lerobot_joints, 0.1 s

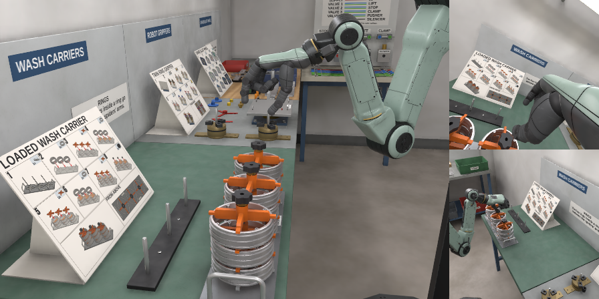R joints -34 11 143 -30 -101 28, 527 187 297, 36 13 -92, 92 -21 33, 34, tips 19 20 149, 19 93 150, 8 53 89, -14 48 80. Torso joints 702. Base. Camera 450 1183 543, 16 -92 -35, -99 -16 -2
{"j1.pos": -33.6, "j2.pos": 11.1, "j3.pos": 143.2, "j4.pos": -29.8, "j5.pos": -101.0, "j6.pos": 28.2, "grip.pos": 29, "thumb_x.pos": 19.1, "thumb_y.pos": 19.7, "thumb_z.pos": 148.6, "index_x.pos": 19.5, "index_y.pos": 92.7, "index_z.pos": 149.9, "middle_x.pos": 8.0, "middle_y.pos": 52.8, "middle_z.pos": 89.1, "ring_x.pos": -13.5, "ring_y.pos": 48.1, "ring_z.pos": 79.6, "t1.pos": 701.5, "forward.pos": 0.0, "left.pos": 0.0, "turn_left.pos": 0.0}

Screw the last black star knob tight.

{"j1.pos": -34.3, "j2.pos": 9.0, "j3.pos": 144.9, "j4.pos": -30.7, "j5.pos": -96.3, "j6.pos": 30.0, "grip.pos": 30, "thumb_x.pos": 19.0, "thumb_y.pos": 19.6, "thumb_z.pos": 148.5, "index_x.pos": 19.3, "index_y.pos": 92.7, "index_z.pos": 149.7, "middle_x.pos": 8.0, "middle_y.pos": 52.6, "middle_z.pos": 88.6, "ring_x.pos": -13.5, "ring_y.pos": 48.1, "ring_z.pos": 79.8, "t1.pos": 701.5, "forward.pos": 0.1, "left.pos": 0.0, "turn_left.pos": 0.0}
